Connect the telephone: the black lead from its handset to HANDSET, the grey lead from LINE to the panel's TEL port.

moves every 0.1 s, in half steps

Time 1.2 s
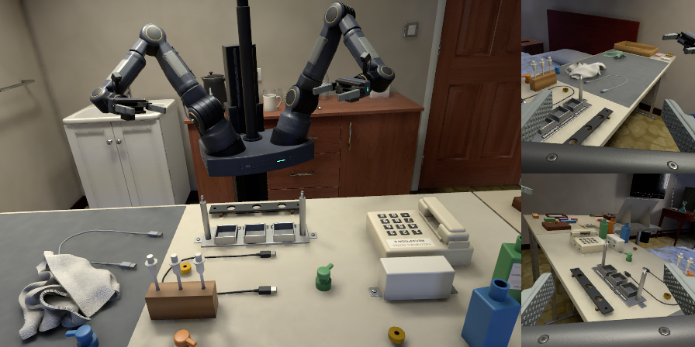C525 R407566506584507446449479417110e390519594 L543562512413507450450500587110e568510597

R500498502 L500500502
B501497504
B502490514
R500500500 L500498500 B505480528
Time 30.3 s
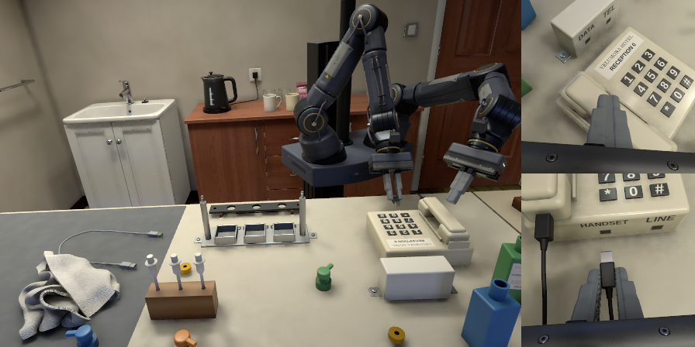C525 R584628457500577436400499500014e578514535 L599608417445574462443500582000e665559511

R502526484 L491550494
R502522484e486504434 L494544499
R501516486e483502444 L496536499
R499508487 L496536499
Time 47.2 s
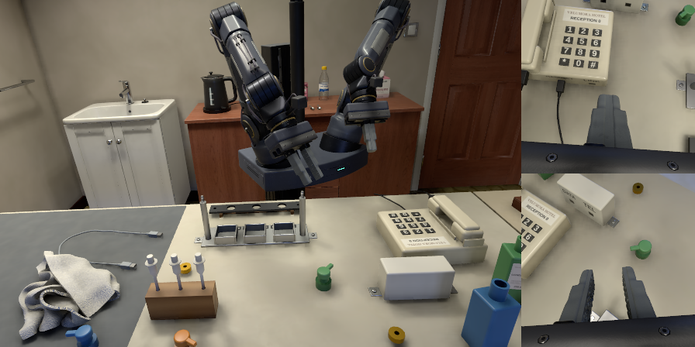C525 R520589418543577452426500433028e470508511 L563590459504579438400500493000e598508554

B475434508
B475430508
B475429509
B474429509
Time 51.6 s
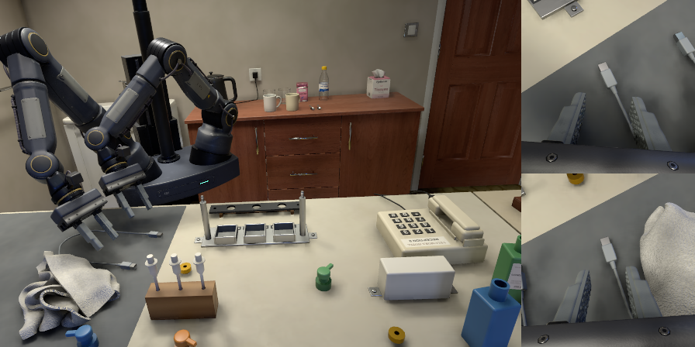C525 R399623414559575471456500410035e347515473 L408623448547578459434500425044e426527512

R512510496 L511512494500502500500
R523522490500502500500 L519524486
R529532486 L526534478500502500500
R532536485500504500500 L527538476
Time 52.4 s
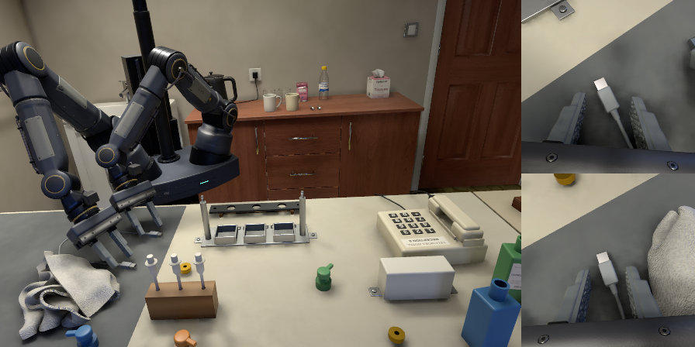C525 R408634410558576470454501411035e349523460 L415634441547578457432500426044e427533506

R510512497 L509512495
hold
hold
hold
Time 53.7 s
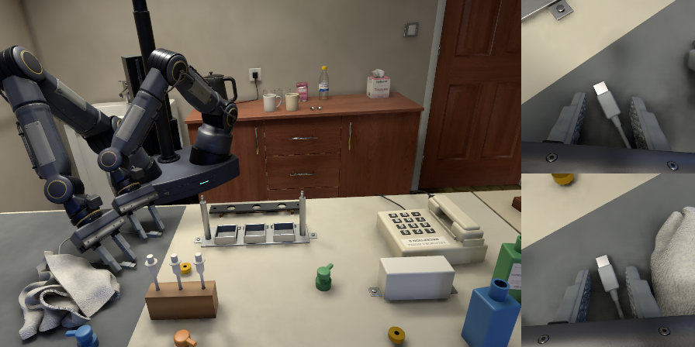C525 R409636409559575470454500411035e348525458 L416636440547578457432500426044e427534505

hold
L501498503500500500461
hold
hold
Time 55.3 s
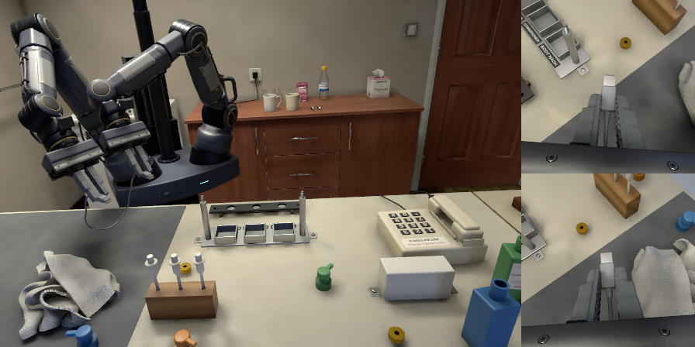C525 R403588413555576464446500416014e342507497 L420588442546578458432500426014e442515522

R502388520500510500500 L527390509
R508390523500510500500 L529394510
R514392523500510500500 L532394511
R515408521501508498500 L529410510
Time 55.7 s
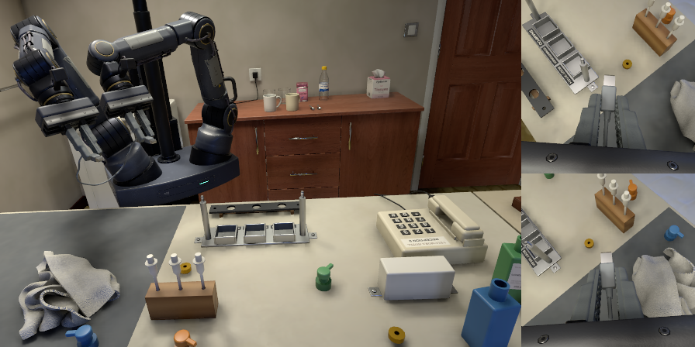C525 R404565417552575460440499420014e335508507 L425565443546578458432500426014e447511529

R512432518501506498500 L523434507
R506460511500504500500 L515462506
R504480506 L507482505
L503494503
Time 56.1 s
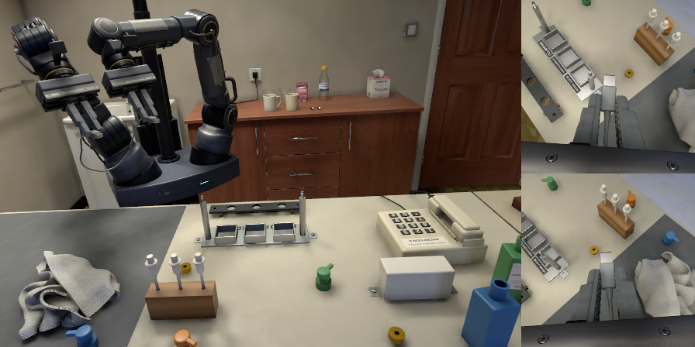C525 R406555419551575459437500422014e333509509 L429556444546578458432500426014e449510531

hold
hold
hold
hold
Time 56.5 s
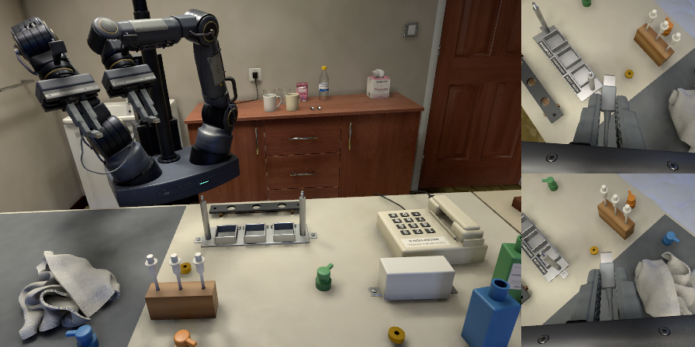C525 R406556419551575459437500422014e333509509 L429556444547578458432500426014e449510531

R502500505
hold
hold
hold
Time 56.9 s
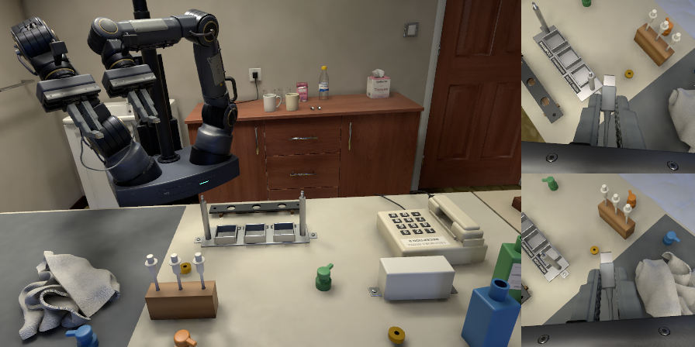C525 R406556419551575459437500422014e333509509 L429556444547578458432500426014e449510531

hold
hold
hold
hold
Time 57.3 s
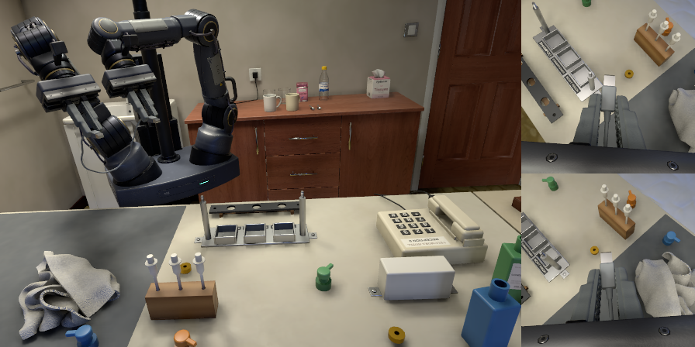C525 R406556419551575459437500422014e333509509 L429556444547578458432500426014e449510531

hold
hold
hold
B501501500
B503506500
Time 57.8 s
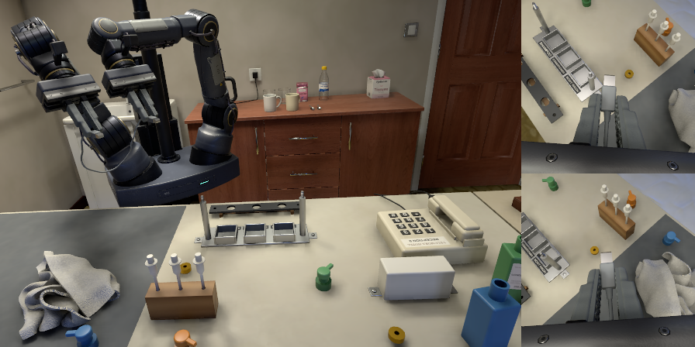C525 R406556419551575459437500422014e333509509 L429556444547578458432500426014e449510531

B507513500
B511520500
B515526500
B518532500
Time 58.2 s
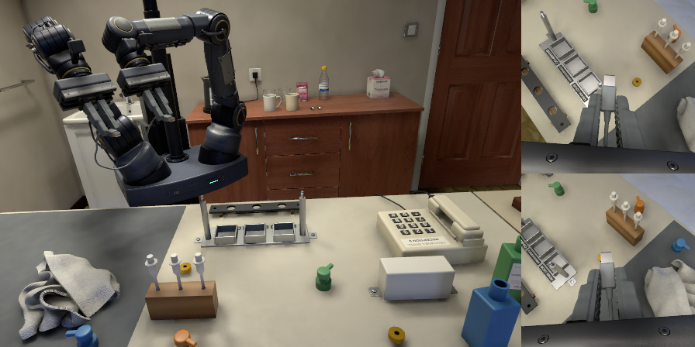C525 R417556420551575459437500422014e342509509 L440556445547578458432500426014e458510532

L501500503 B521538500
B525544500
B527548501
B530553501
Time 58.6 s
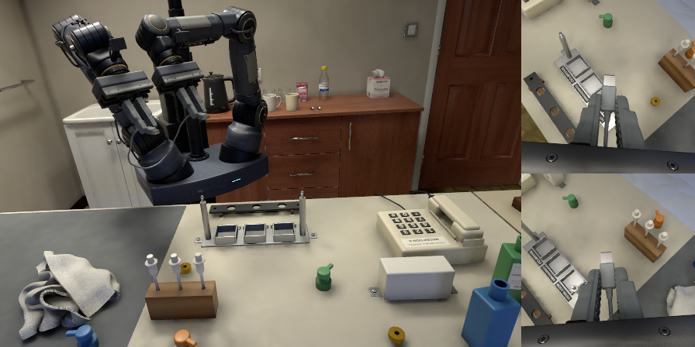C525 R439556421551575459438500422014e362509510 L461556446547578458433500426014e479510533

B531556500
B534560500
B535562500
B537564501
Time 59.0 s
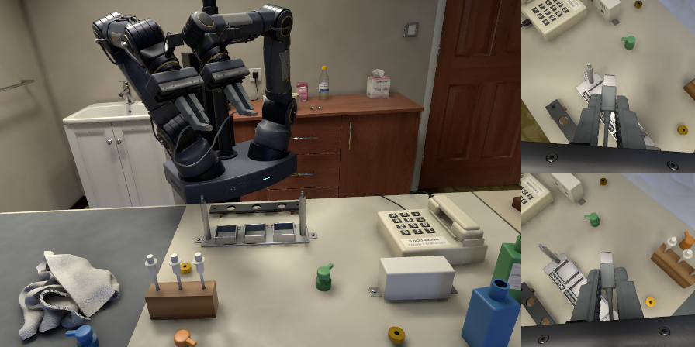C525 R468556422551575459437500422014e391509511 L490556447547578458432500426014e507510534

B536565501
B536565500
B535563500
B536563500
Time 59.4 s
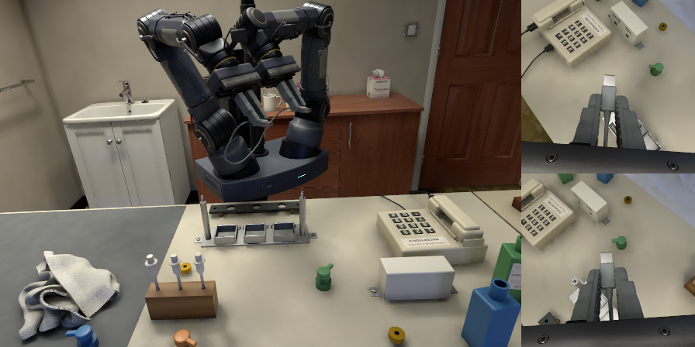C525 R499556424551575459438500422014e422509513 L521556449547578458433500426014e538510536

B535561500
B532558500
B531555501
B528550501
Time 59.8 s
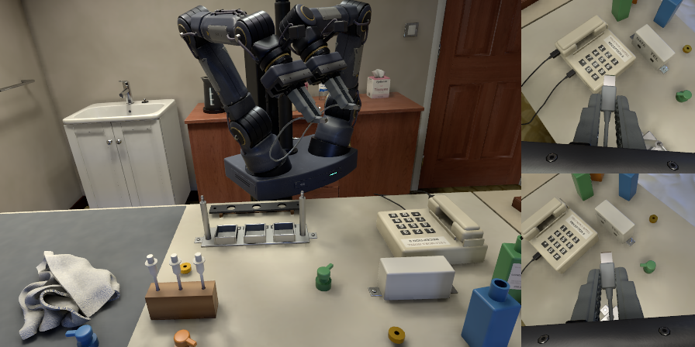C525 R527556425551575459438500422014e450509514 L549556450547578458433500426014e566510537

B526546500
R499498502 B523541500
B520536500
B516529500
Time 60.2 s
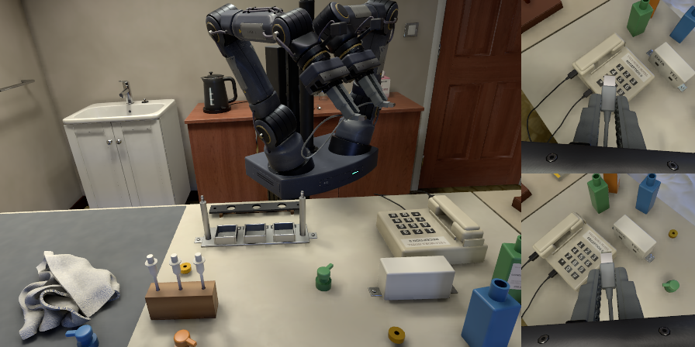C525 R546556426551575459438500422014e470509515 L569556451547578458433500426014e586510538

B513523500
B509516500
B505509500
hold
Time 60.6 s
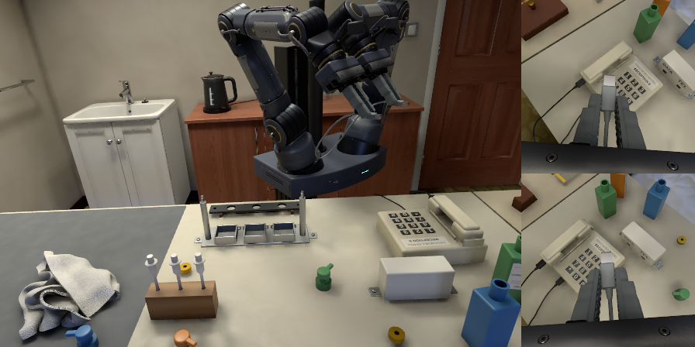C525 R553556426551575459438500422014e479509516 L575556451547578458433500426014e595510539

hold
hold
hold
hold
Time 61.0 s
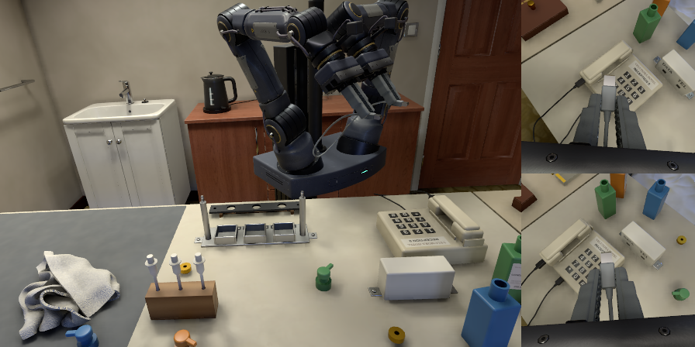C525 R552556426551575459438500422014e479509515 L575556451547578458433500426014e595510538

hold
hold
hold
hold
R513516495500494500500 L501522507500508500500
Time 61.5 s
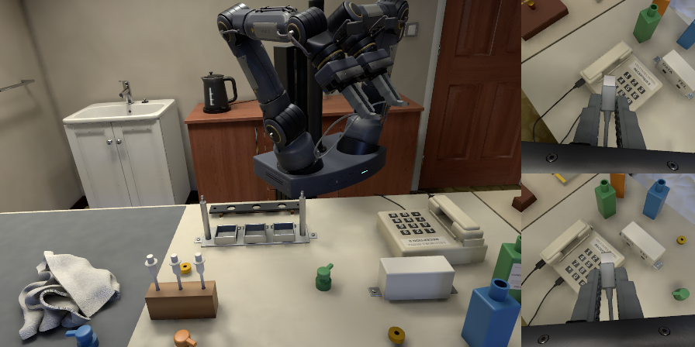C525 R552556426551575459438500422014e479509515 L575556451547578458433500426014e595510538

R527538487500486500500 L501550509500516500500
R542562476500478500500 L502578512500526500500
R552574469500472500500 L499596513499532502500
R555582467500470500500 L499606517499536502500
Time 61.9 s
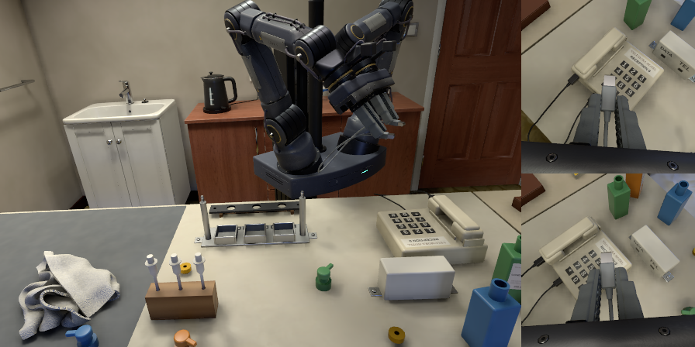C525 R560568421557576468450500413014e487507505 L575571453539577450421500439014e600508541

R555582467498470499500 L499606517500536500500
R554584468498468499500 L498608516500538500500
R555584467498468499500 L498610516500538500500
R555584467498470499500 L498610516499538502500
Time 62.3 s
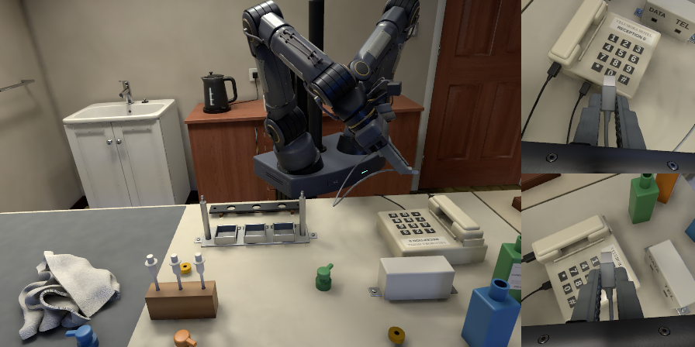C525 R572585414563575481471500404014e500509487 L575594455525577442408501462014e604509541

R555586471500472500500 L497610518499538502500
R548584479500478500500 L499606517500536500500
R540580486498486499500 L498598516502534501500
R527562492 L496574516502526501500
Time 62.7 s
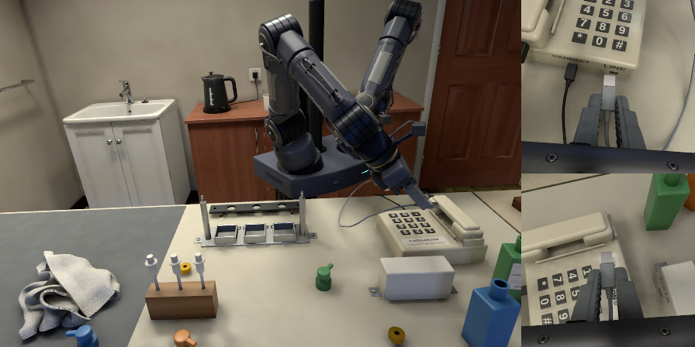C525 R582604408565575491487500401014e509518471 L574617458508578438401500487014e603512534

R518544499 L497552512500518500500
R510520502500500500500 L500526506
hold
hold
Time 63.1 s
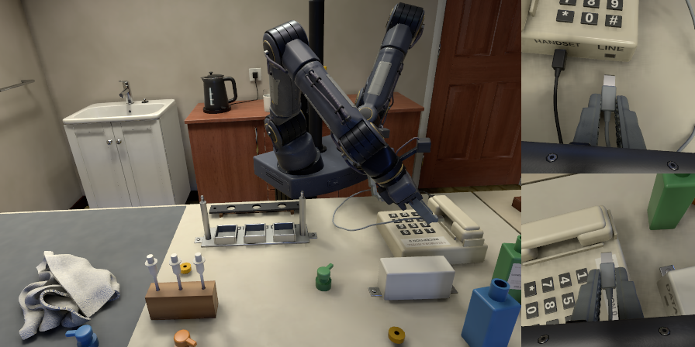C525 R584610407565575492487500401014e511521467 L574624460503578437400500495014e604515530

hold
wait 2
R499498502
L500496500
hold
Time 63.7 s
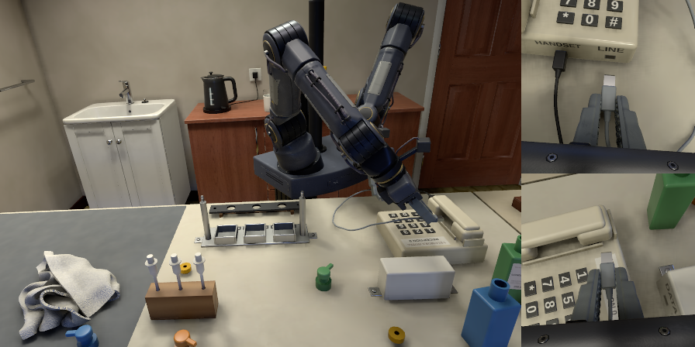C525 R584610407565575491487500401014e511521467 L574624459503578437400500495014e604515530

hold
hold
R506514502 L501508498
R511532500 L500516494
R513546499 L501524487
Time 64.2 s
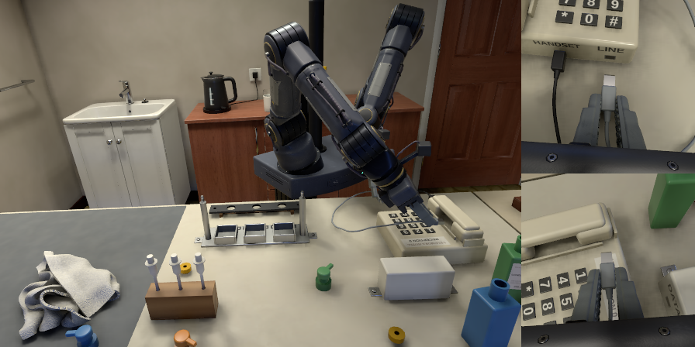C525 R585613407565575491487500401014e512522465 L574625459503578437400500495014e603516528

R513550499 L500528485
R512548503 L500528485
R508540501 L500522485
R506532502 L501514487
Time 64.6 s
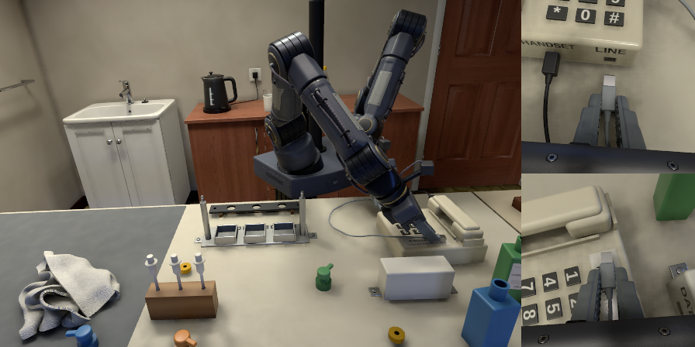C525 R588623407565575492487500401014e514527460 L574631455503578437400500495014e603520522

R504528502 L501508487
R504528502
hold
hold
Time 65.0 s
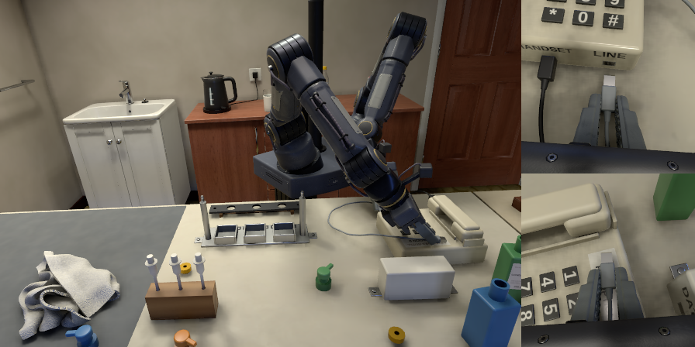C525 R588623407566574491487500401014e513528459 L574632453503578437400500495014e603521520

hold
hold
hold
L501500498
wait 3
L504500491
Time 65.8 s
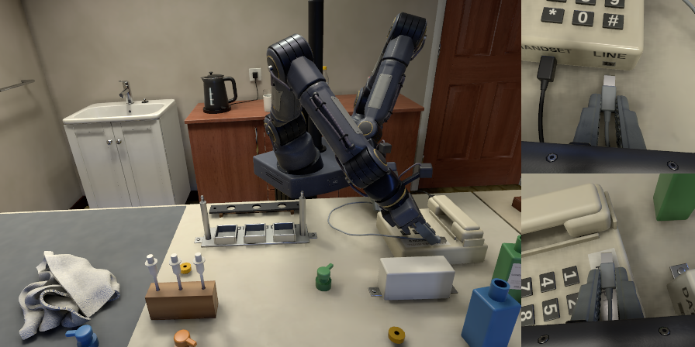C525 R588623407567574491487500401014e513529459 L574632453503578437400500495014e603522520

L506500485
L507500483
L504500486e494500498
L504500486e492500499
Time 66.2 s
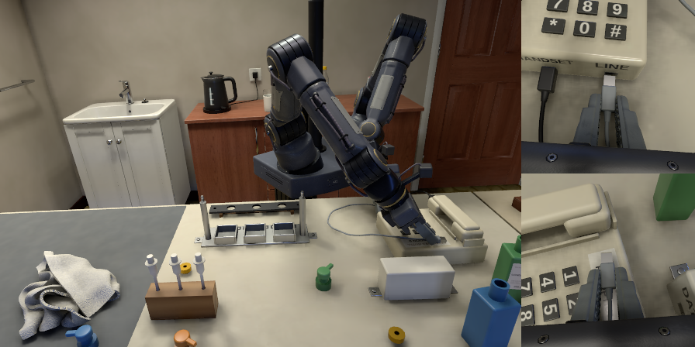C525 R588623407567574491487500401014e513528459 L574632450503578437400500495014e602522519

L501498487
hold
L502500494
hold
hold
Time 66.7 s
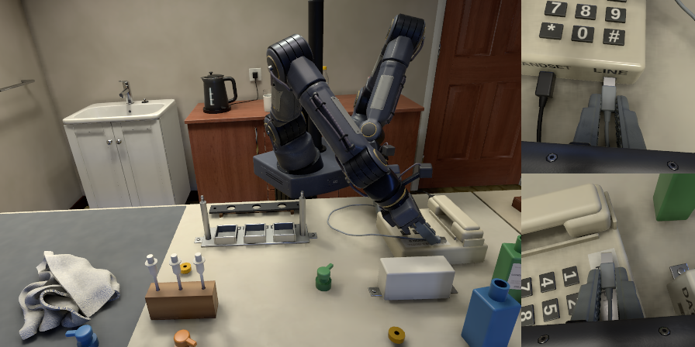C525 R588623407567574491487499401014e513529459 L574632449503578437400500495014e601522519

R503530503 L502500490
R503532503 L503500482497500501500
R503534503 L503500477
L504500476
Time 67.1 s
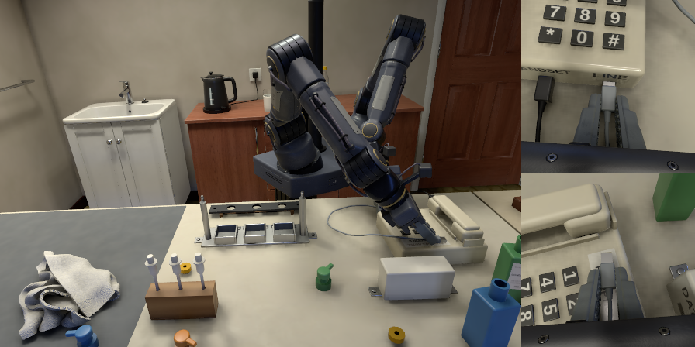C525 R588623407567574490487499401014e513529458 L574632447503578437400500495014e602523518

L503500471496500498500
L505500467
hold
hold
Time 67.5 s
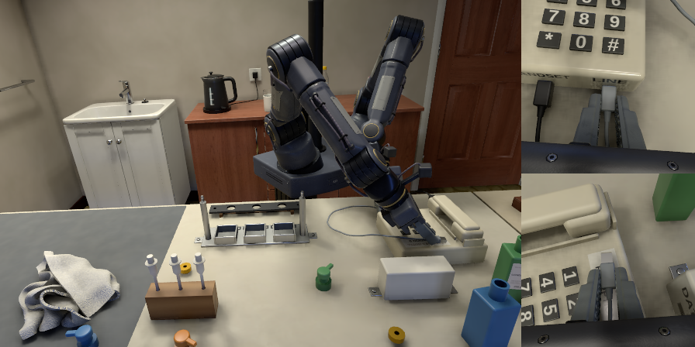C525 R588623407567574490487499401014e513529458 L574632446503578437400500495014e601523518

L504500480
L503500488
L503500497497498501500
L501500503
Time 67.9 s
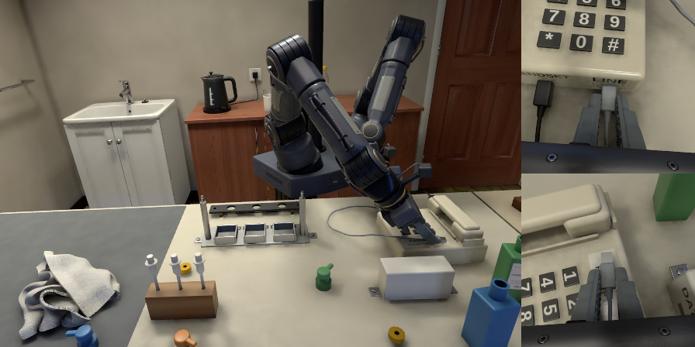C525 R588623407567574491487499401014e513529458 L574632446503578437400500495014e601523518

L501500503
L501500503500500500500
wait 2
L501500503500500500514
hold
